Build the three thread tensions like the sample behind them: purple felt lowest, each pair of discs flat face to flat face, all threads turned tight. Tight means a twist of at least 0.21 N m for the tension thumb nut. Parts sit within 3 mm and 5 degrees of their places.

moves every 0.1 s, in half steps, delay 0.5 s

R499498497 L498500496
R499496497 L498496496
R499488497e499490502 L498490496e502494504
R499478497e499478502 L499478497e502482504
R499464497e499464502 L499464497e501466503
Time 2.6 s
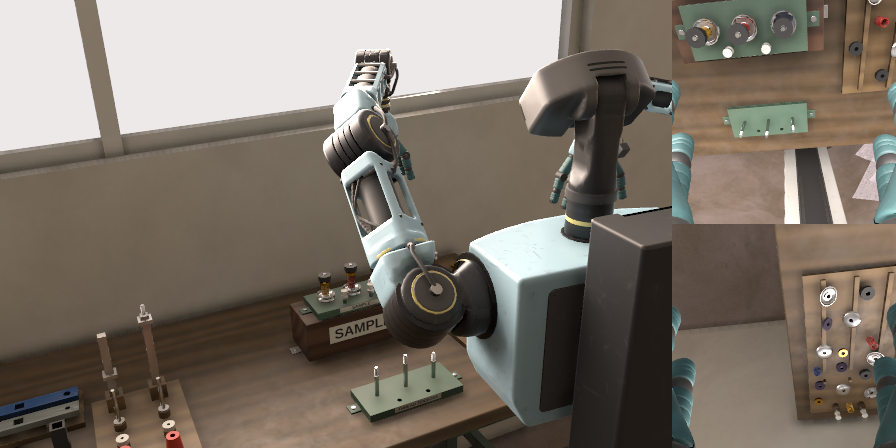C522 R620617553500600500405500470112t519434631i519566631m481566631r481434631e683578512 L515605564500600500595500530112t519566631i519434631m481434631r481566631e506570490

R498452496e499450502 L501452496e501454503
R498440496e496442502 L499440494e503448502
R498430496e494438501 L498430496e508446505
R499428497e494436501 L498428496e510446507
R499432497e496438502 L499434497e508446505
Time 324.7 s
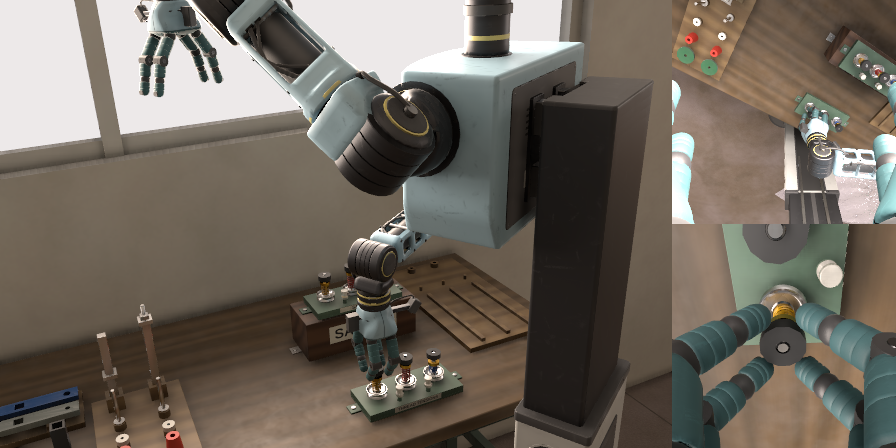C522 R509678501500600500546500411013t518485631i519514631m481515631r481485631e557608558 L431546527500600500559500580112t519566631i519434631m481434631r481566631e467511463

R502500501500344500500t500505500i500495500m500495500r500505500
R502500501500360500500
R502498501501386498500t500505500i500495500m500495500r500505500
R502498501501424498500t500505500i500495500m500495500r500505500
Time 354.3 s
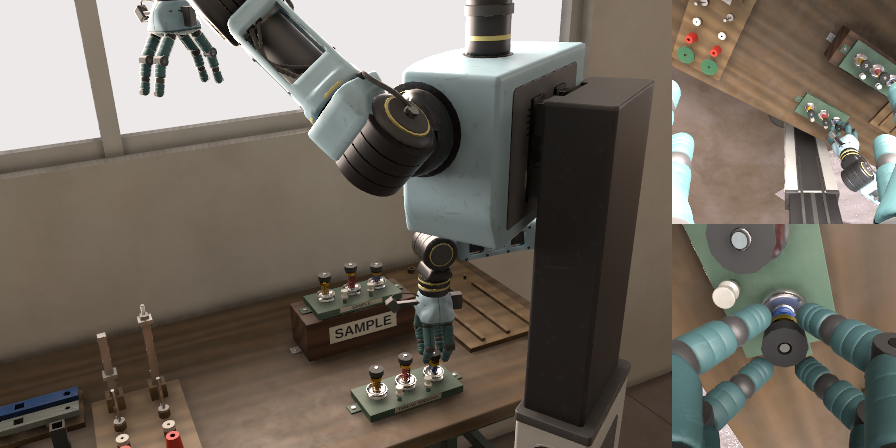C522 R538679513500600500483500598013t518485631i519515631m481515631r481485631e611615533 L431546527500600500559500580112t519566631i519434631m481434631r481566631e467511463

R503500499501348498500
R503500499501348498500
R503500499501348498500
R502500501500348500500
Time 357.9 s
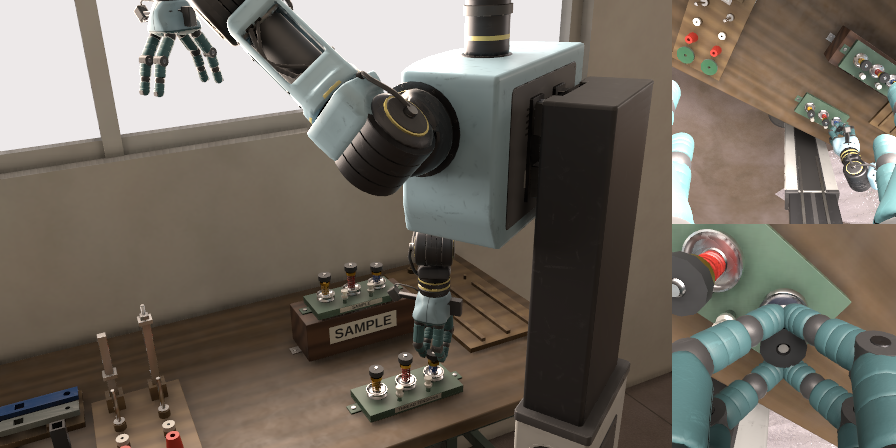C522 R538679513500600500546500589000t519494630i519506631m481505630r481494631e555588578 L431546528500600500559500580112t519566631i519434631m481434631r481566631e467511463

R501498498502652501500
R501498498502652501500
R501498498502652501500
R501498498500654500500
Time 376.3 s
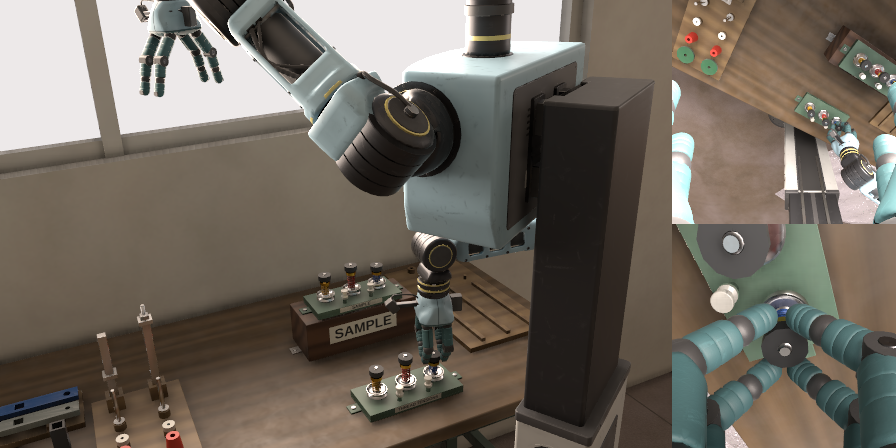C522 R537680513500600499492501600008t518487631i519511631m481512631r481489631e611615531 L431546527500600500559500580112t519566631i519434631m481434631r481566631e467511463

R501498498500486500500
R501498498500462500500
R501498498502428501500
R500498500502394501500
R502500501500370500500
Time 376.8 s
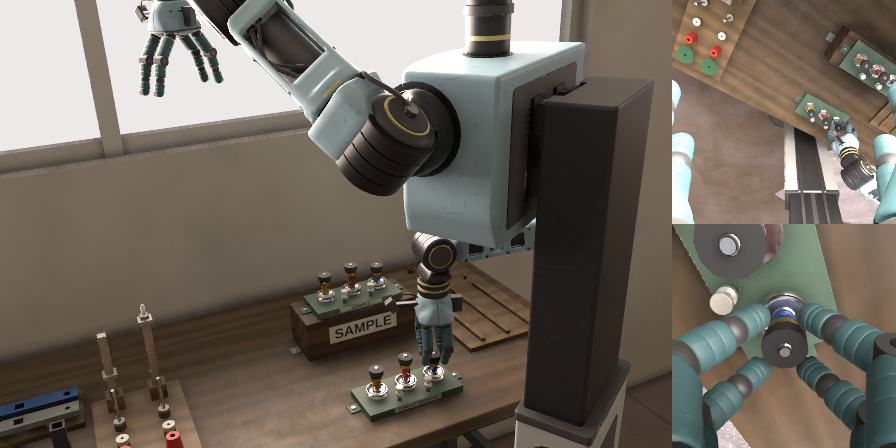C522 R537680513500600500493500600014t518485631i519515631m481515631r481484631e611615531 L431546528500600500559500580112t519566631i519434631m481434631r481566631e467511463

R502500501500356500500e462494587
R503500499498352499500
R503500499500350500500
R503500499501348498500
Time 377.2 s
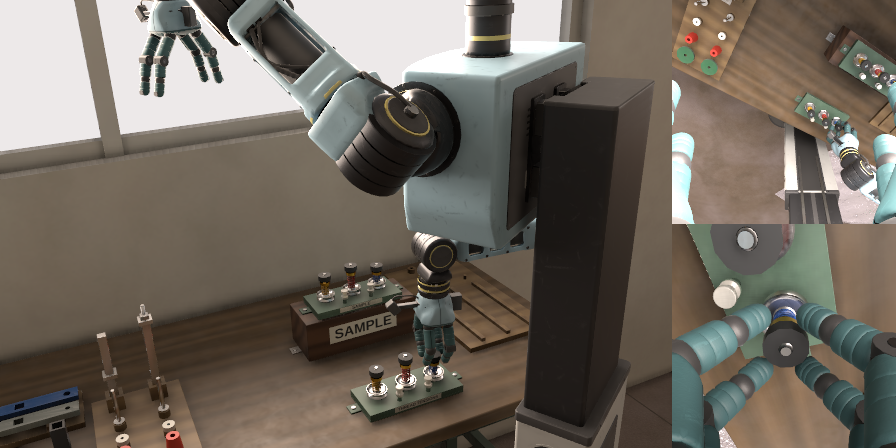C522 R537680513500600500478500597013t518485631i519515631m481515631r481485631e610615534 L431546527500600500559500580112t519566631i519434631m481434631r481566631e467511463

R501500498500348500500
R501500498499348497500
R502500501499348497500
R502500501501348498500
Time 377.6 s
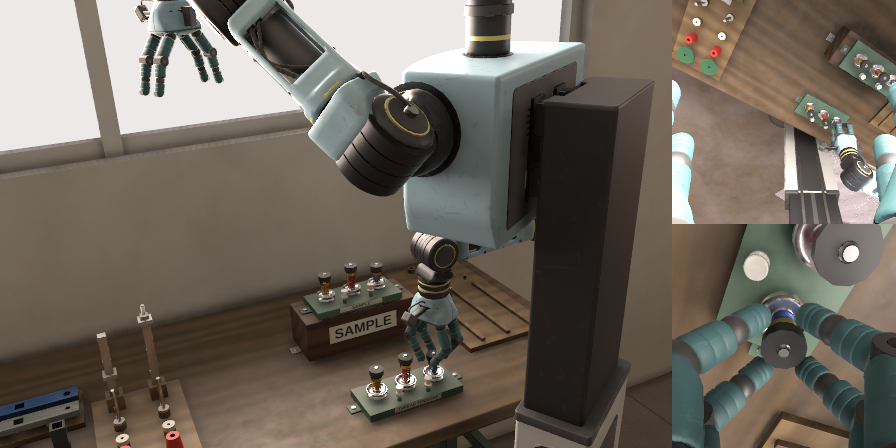C522 R537680513499600500419499558013t518485631i519515631m481515631r481485631e605614546 L431546528500600500559500580112t519566631i519434631m481434631r481566631e467511463

R502500501500348500500
R501500498500348500500
R501498498498348499500e446474546
R501498498501348498500
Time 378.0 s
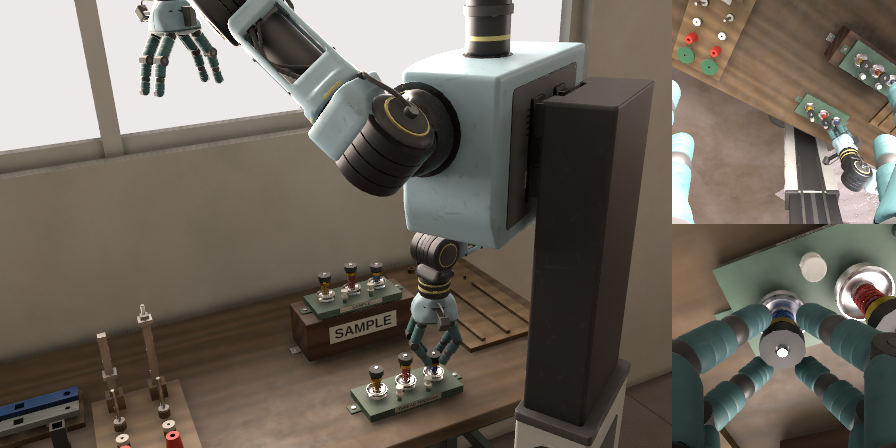C522 R537680513499600500402499481013t518485631i519515631m481515631r481485631e599612557 L431546528500600500559500580112t519566631i519434631m481434631r481566631e467511463

R502500501501348498500
R503500499501348498500
R501500498500348500500
R501498498500348500500
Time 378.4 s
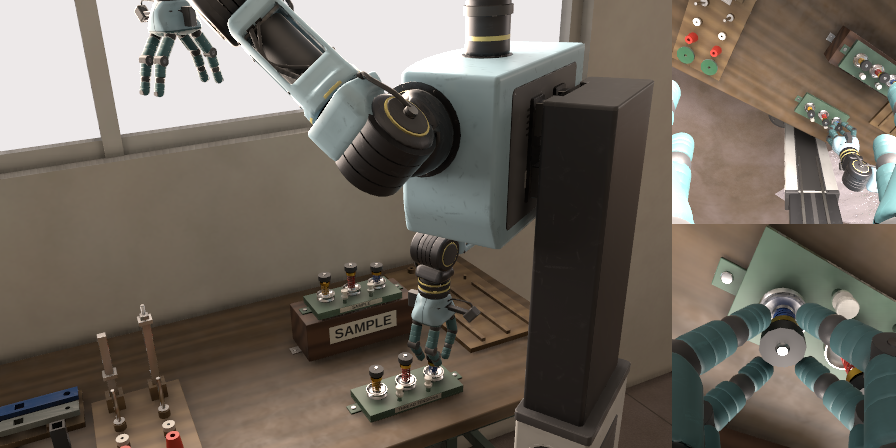C522 R537680513499600500447500415013t518485631i519515631m481515631r481485631e592609564 L431546528500600500559500580112t519566631i519434631m481434631r481566631e467511463

R501498498500348500500
R500500500501348498500
R500500500501348498500
R502500501501348498500
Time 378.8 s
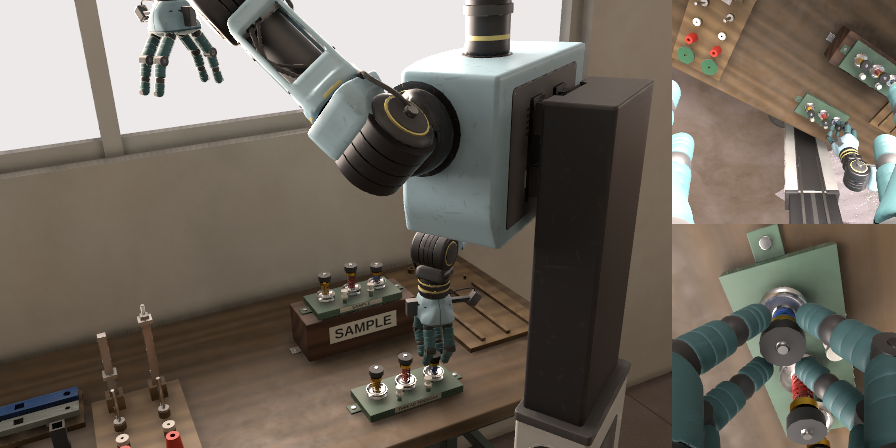C522 R537680513500600500525500403013t518485631i519515631m481515631r481485631e583605570 L431546528500600500559500580112t519566631i519434631m481434631r481566631e467511463

R501498498500346500500
R503498499500346500500
R501498498500348500500
R502500501501360498500t500505500i500495500m500495500r500505500
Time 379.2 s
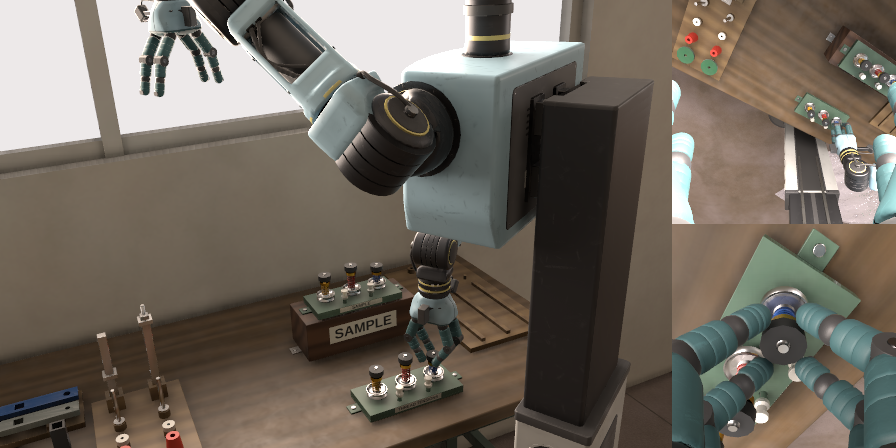C522 R537680513499600500588500452013t518485631i519515631m481515631r481485631e575601575 L431546528500600500559500580112t519566631i519434631m481434631r481566631e467511463

R502500501501378498500
R502500501501410498500t500505500i500495500m500495500r500505500
R502500501500446500500t500505500i500495500m500494500r500505500
Rt500505500i500495500m500495500r500505500
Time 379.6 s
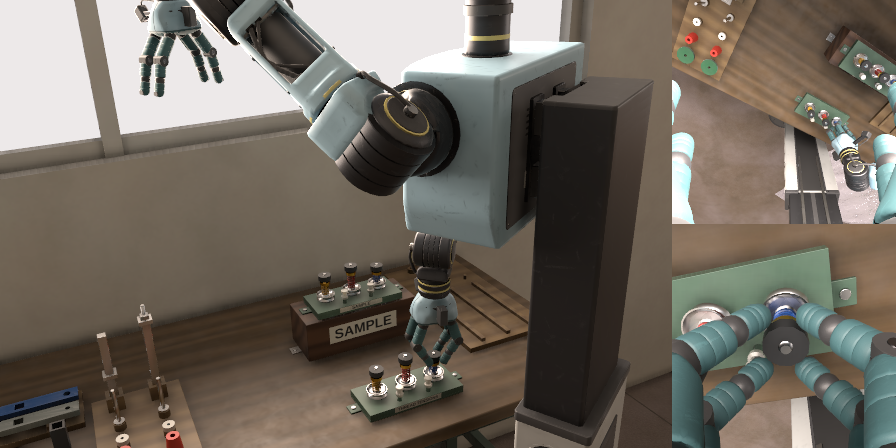C522 R537680513499600500595501532013t518485631i519515631m481515631r481485631e565595577 L431546528500600500559500580112t519566631i519434631m481434631r481566631e467511463

R501498498t500505500i500495500m500495500r500505500
Rt500504498i500494497m500494497r500506497
Rt500507496i500488494m500488494r500512494
Rt500508495i500486492m500486492r500514492
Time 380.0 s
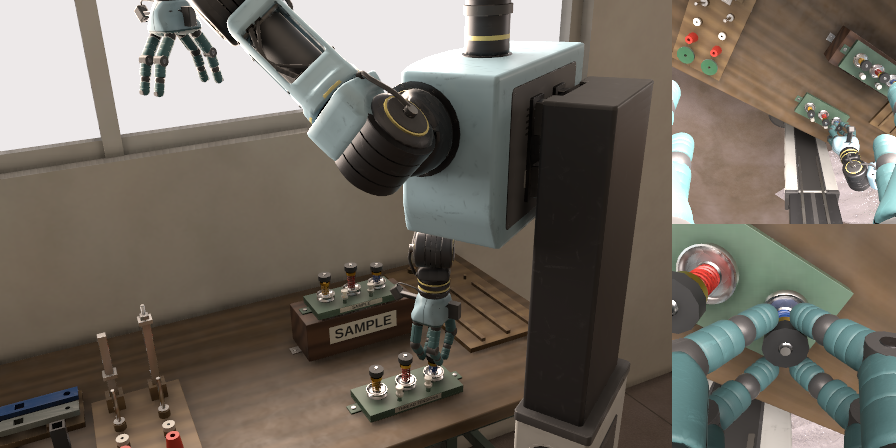C522 R537680513500600500553500585004t518490631i519511631m481511631r481489631e555589578 L431546528500600500559500580112t519566631i519434631m481434631r481566631e467511463

R501500498500514500500t500509496i500486493m500486493r500514493
R501498498500538500500
R501498498500574500500
R499498497500608500500
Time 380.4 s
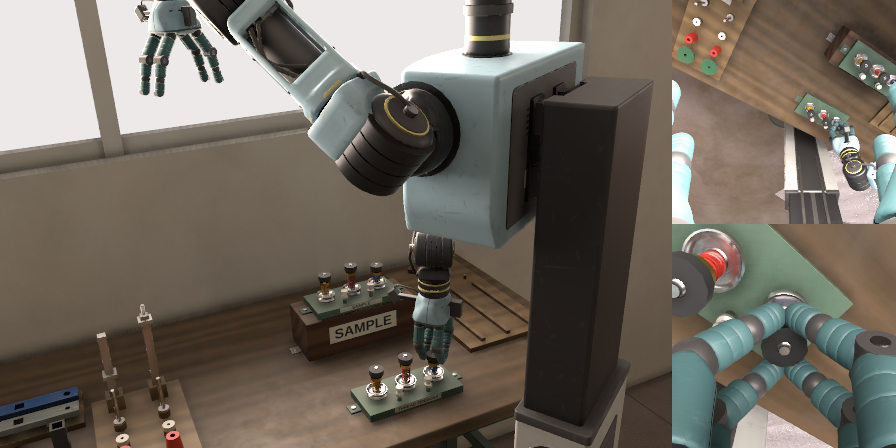C522 R538680513500600500543500590000t519494631i519507632m481507631r481493631e554588578 L431546528500600500559500580112t519566631i519434631m481434631r481566631e467511463

R499498497500634500500
R501498498500648500500i500488494m500488494r500512494
R501498498502656501500t499507496i500486493m500486493r500514493
R501498498502658501500t499508496i500484492m500484492r500515492
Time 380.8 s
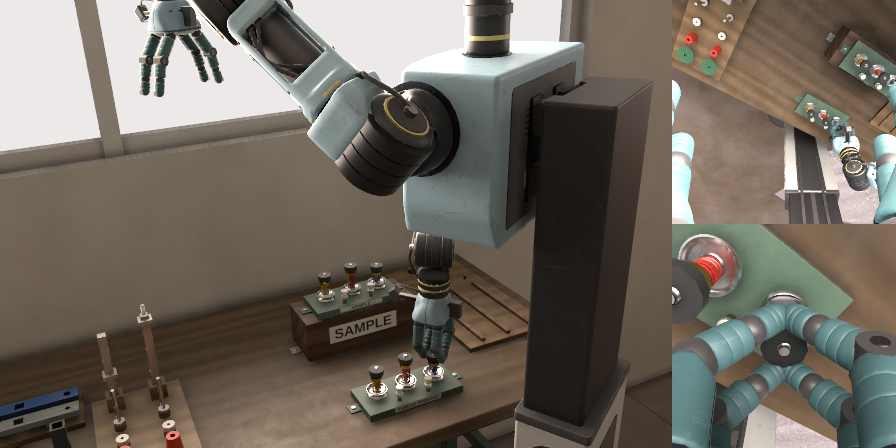C522 R538680513500600500552500585000t519497630i519504630m481504630r481496630e555589578 L431546528500600500559500580112t519566631i519434631m481434631r481566631e467511463

R501498498500658500500t499509495i500484491m500483491r500516491
R501498498500658500500
R501498498500658500500
R501498498500658500500
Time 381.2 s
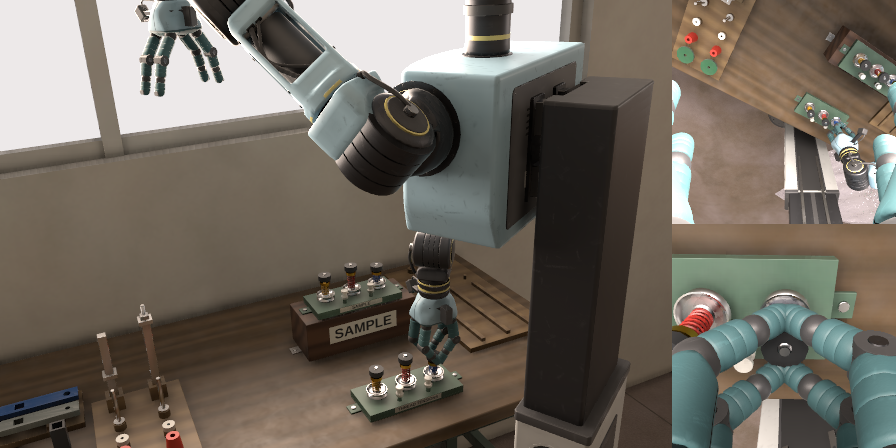C522 R538680513500600500595500532000t519498629i519504630m481504630r481497630e563594578 L431546528500600500559500580112t519566631i519434631m481434631r481566631e467511463

R501498498502658501500
R499498497502658501500
R499498497502658501500
R501498498500658500500i500484491
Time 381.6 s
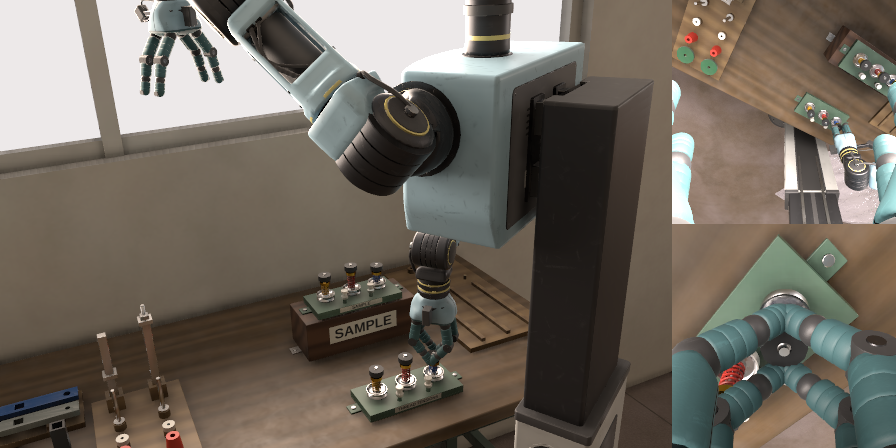C522 R538680513500600500587500450000t519498629i519503630m481503630r481497630e574600575 L431546528500600500559500580112t519566631i519434631m481434631r481566631e467511463

R501498498500658500500
R501498498500658500500
R501498498502646501500
R501498498502626501500
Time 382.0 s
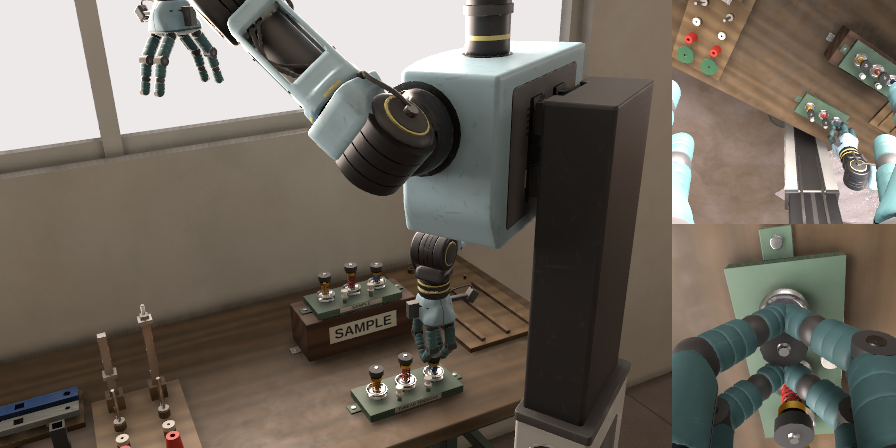C522 R538680513500600500520500402000t519498629i519503630m481503630r481497630e583605571 L431546528500600500559500580112t519566631i519434631m481434631r481566631e467511463

R501498498502602501500
R501498498500582500500t499508496i500487493m500486492r500513493
R501498498500570500500t499507497i500489495m500489494r500510495
R501498498500564500500t499509496i500488493m500487492r500512493e515506484
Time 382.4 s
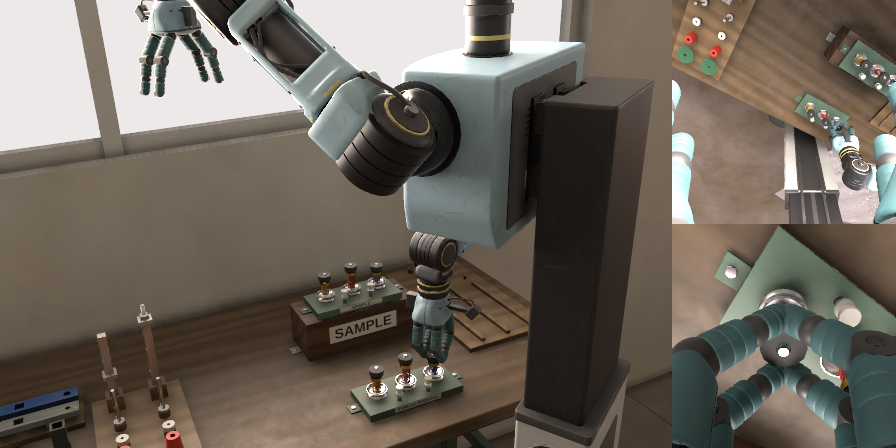C522 R538680513501600500440500420000t519497629i519503630m481503630r481497630e591609564 L431546528500600500559500580112t519566631i519434631m481434631r481566631e467511463

R501498498500562500500t499510495i500486492m500484491r500513492
R501498498502560501500t499512494i500485491m500482490r500515492
R501498498502554501500
R501498498500542500500r500514492
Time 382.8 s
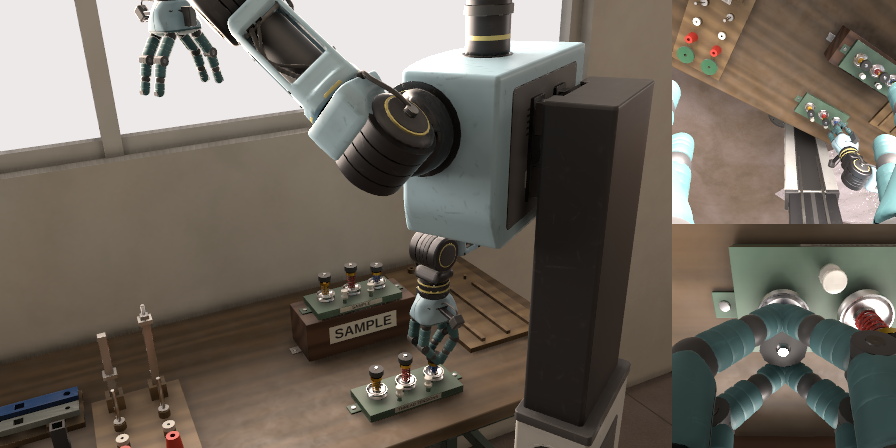C522 R537680513500600500407500464000t519496630i519503630m481504630r481498630e597611559 L431546528500600500559500580112t519566631i519434631m481434631r481566631e467511463

R501498498500530500500m500480489
R501498498500524500500
R501500498500498500500
hold
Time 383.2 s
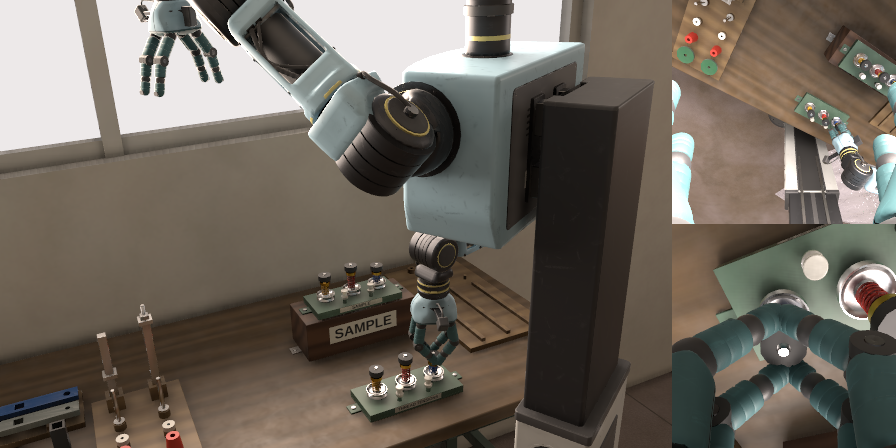C522 R538680513500600500400500496000t519494631i519502630m481506631r481499629e599612556 L431546528500600500559500580112t519566631i519434631m481434631r481566631e467511463

hold
hold
hold
R501498498502520501500
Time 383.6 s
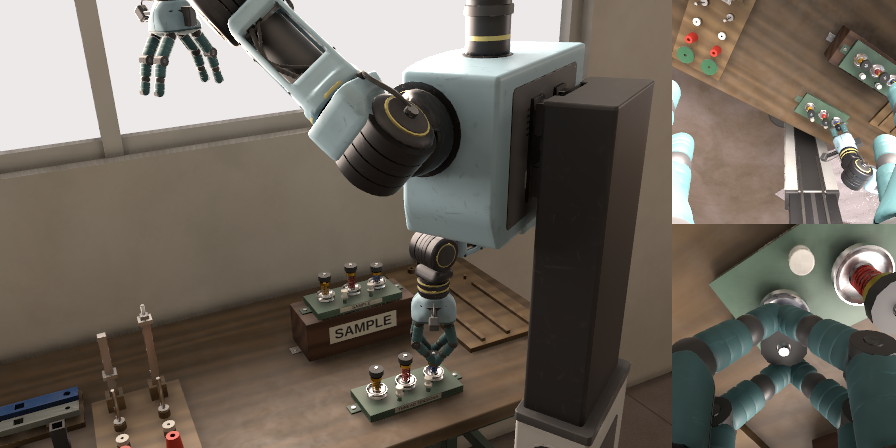C522 R538680513501600500401501513000t519494631i519501629m481507631r481499629e601613553 L431546528500600500559500580112t519566631i519434631m481434631r481566631e467511463

R501498498502540501500
R501498498502558501500
R501498498499564502500
R501498498499568502500
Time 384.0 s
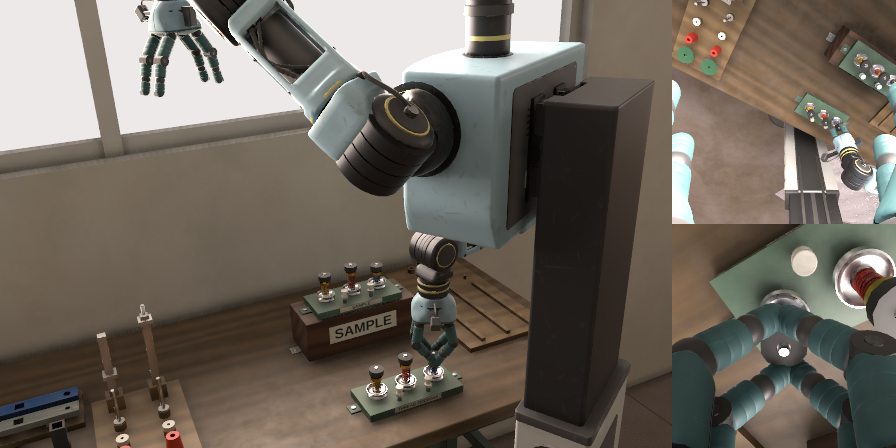C522 R538680513501600500400501508000t519494631i519502629m481506631r481499629e601613554 L431546528500600500559500580112t519566631i519434631m481434631r481566631e467511463

R501498498500568500500
R501500498500568500500t500514493
R501500498500564500500
R501500498502548501500
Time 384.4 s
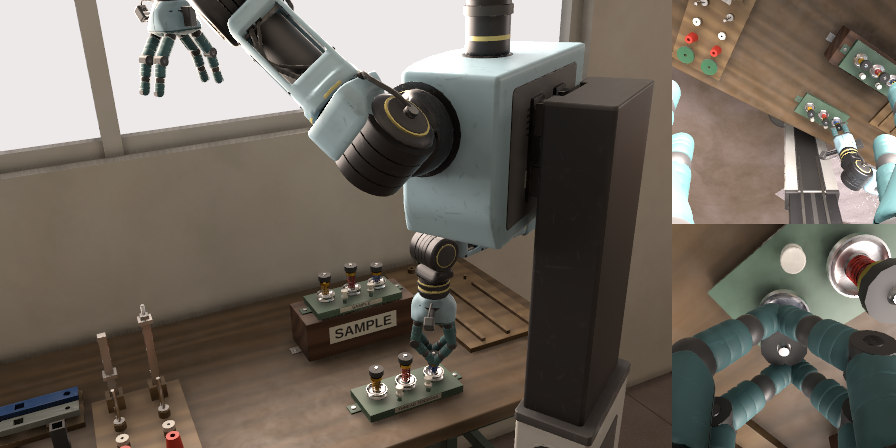C522 R538680513500600500404500527000t519494631i519501629m481507632r481500629e602613552 L431546528500600500559500580112t519566631i519434631m481434631r481566631e467511463

hold
hold
R501500498500506500500t500517492
Ri500489494r500509495
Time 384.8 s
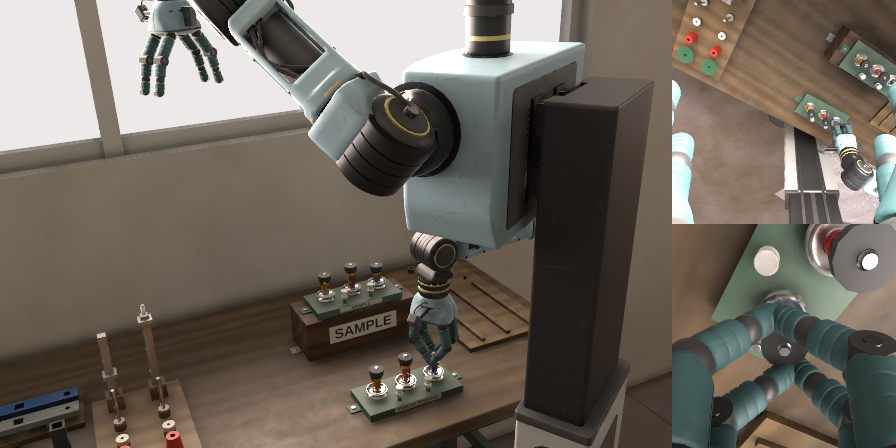C522 R538680513500600500419500559000t519492631i519500628m481508632r481502628e605614547 L431546528500600500559500580112t519566631i519434631m481434631r481566631e467511463

R500500500
R500500500500506500500
R500500500500520500500
R500500500500534500500
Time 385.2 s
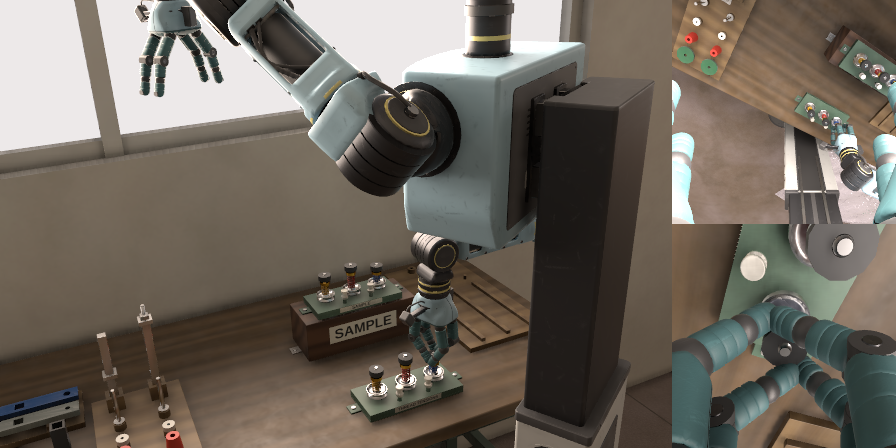C522 R538680513500600500429500571000t519490632i519499627m481511633r481503627e607615543 L431546527500600500559500580112t519566631i519434631m481434631r481566631e467511463

R500500500500532500500
hold
hold
hold
hold
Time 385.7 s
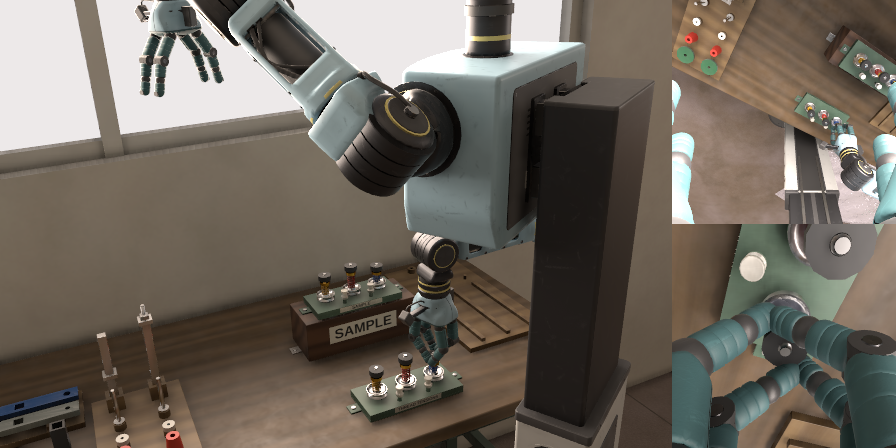C522 R538680513500600500431500573000t519490632i519498627m481511633r481504626e607615543 L431546527500600500559500580112t519566631i519434631m481434631r481566631e467511463

R501500498500496500500i500491495r500507496
R501500498500490500500t500512494i500498497m500481490r500500498
R501500498500484500500t500502498i500511502m500495496r500488503e492500516
R500500500500482500500t500494499i500519504m500505498r500479505
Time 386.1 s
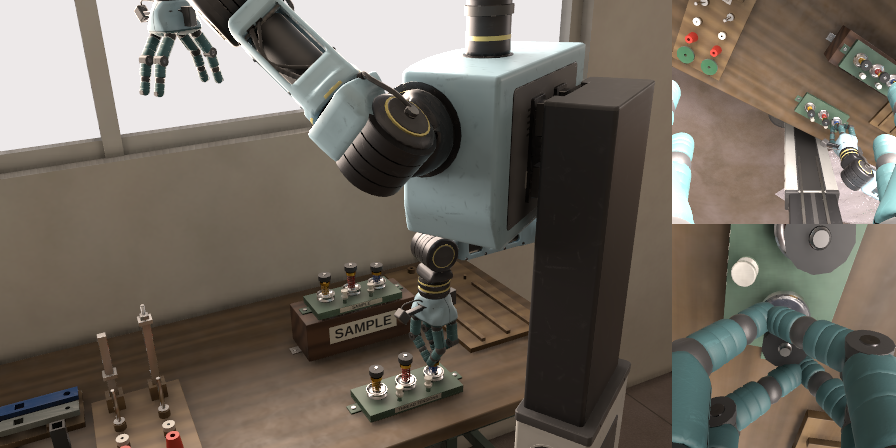C522 R538680513500600500441500581000t519489632i519497627m481512633r481505626e608615541 L431546527500600500559500581112t519566631i519434631m481434631r481566631e467511463

R500498500500480500500t500493500i500522505m500506499r500477506
R500498500500480500500i500524506r500474507
R503488499t500498500i500525507r500473507
R504476498t500497500i500522505m500504500r500472506
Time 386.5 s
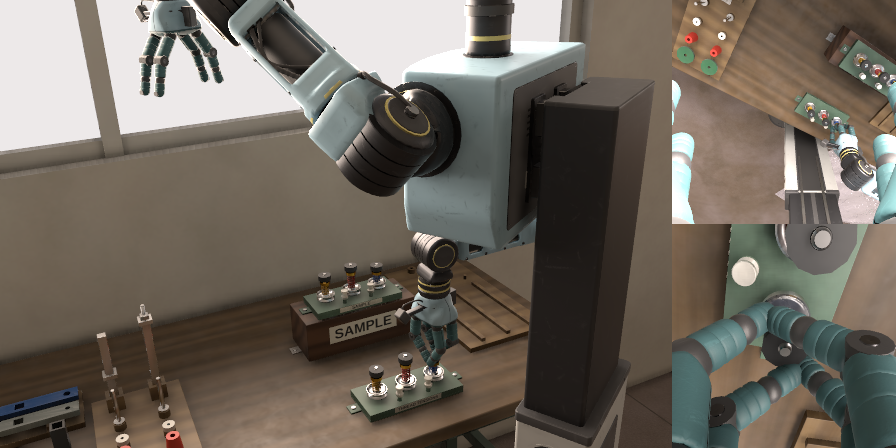C522 R538680513500600500439500579000t519489632i519498627m481512633r481504626e608615541 L431546527500600500559500580112t519566631i519434631m481434631r481566631e467511463

R509446504500502500500i500505500r500487502
R516424515500508500500t500494499i500502499m500506499r500496499
R531410533500518500500t500493500i500500499m500507500r500501499
R544406550500526500500i500502499r500500499
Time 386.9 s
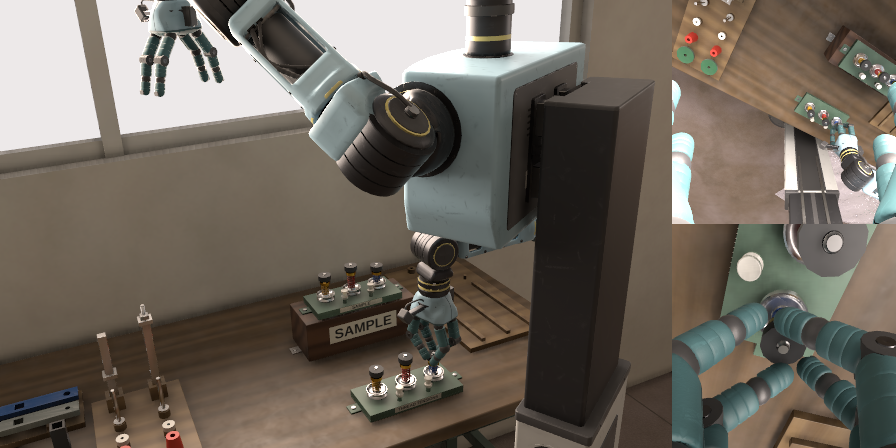C522 R537679514500600500431500573009t519483632i519508628m481517632r481496626e607614544 L431546528500600500559500580112t519566631i519434631m481434631r481566631e467511463

R549416556501526498500t500495500i500504500m500505500r500499500
R547430555501522498500i500503500
R539458542503514499500
R529480529r500499500
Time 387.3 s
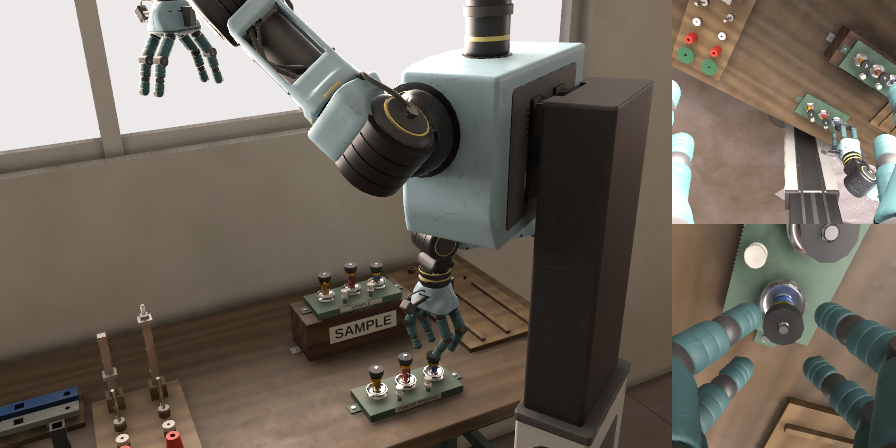C522 R538673514500600500430500571029t519479632i519524631m481521632r481473632e608614545 L431546527500600500559500580112t519566631i519434631m481434631r481566631e467511463

R516496515
hold
R503500502
hold
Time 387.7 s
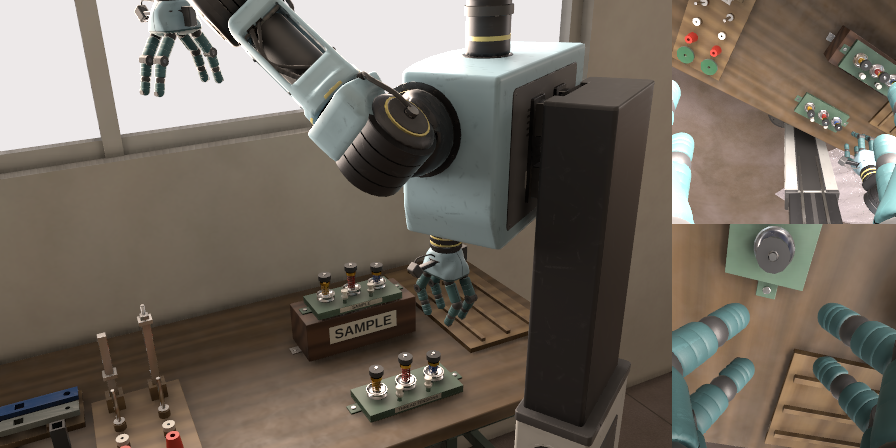C522 R545660522500600499440500580038t519473631i519527631m481527632r481473631e616607550 L431546528500600500559500580112t519566631i519434631m481434631r481566631e467512463

hold
hold
hold
hold
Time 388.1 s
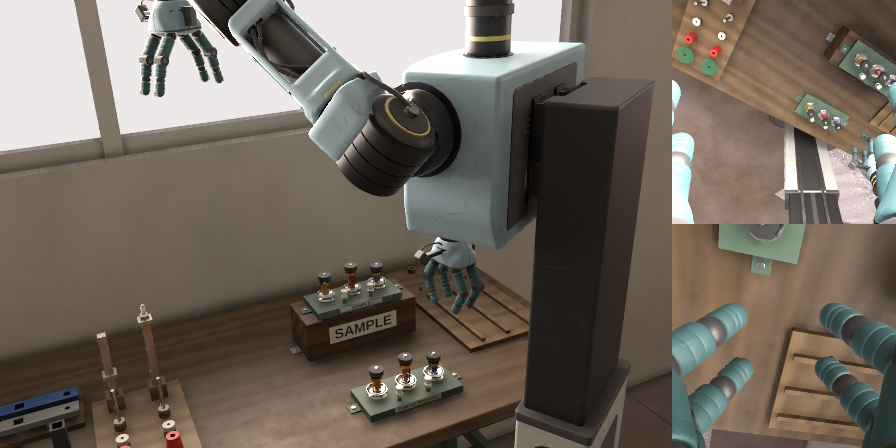C522 R548658526500600500442500582040t519472631i519528631m481528631r481472631e620604553 L431546528500600500559500580112t519566631i519434631m481434631r481566631e467512463

hold
hold
hold
hold
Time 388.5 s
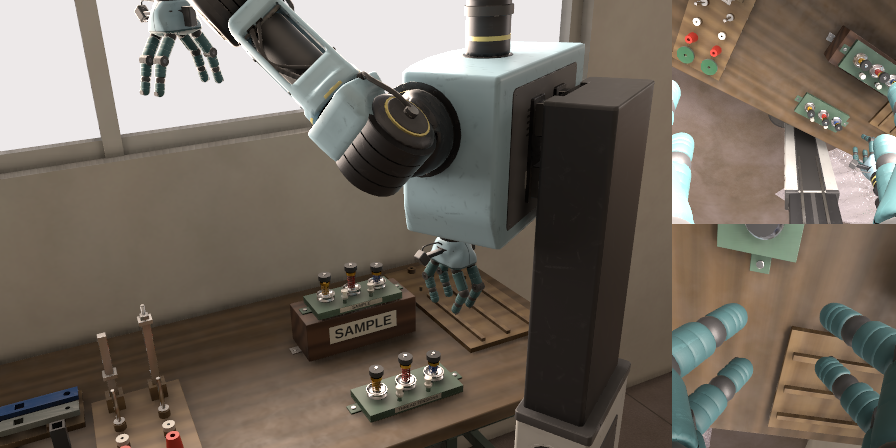C522 R548658526500600500442500582040t519472631i519528631m481528631r481472631e620603553 L431546528500600500559500580112t519566631i519434631m481434631r481566631e467512463

hold
hold
hold
hold
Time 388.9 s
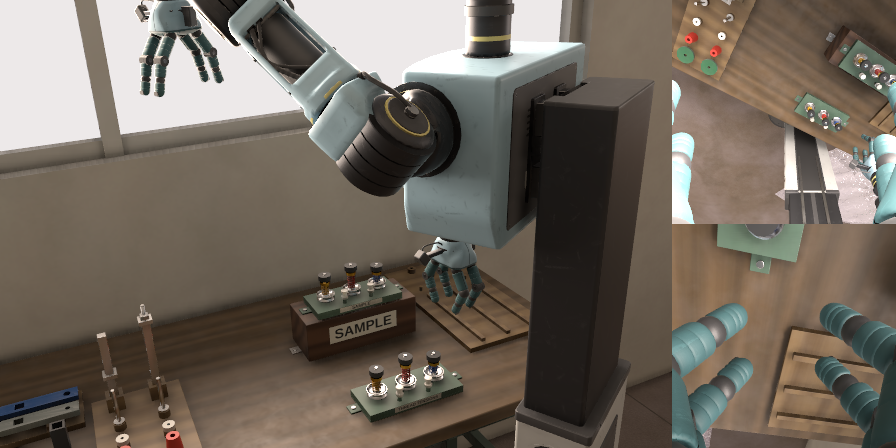C522 R548658526500600500442499582040t519472631i519528631m481528631r481472631e620603553 L431546528500600500559500580112t519566631i519434631m481434631r481566631e467511463

done
